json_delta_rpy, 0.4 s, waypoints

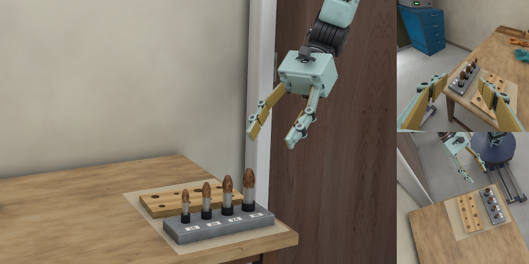R 618 -471 963, 72 35 -60, 44 -90 0, 90. Camera 1323 561 1311, -43 -86 -27, -90 44 1

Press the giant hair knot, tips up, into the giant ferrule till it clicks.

{"done": true}
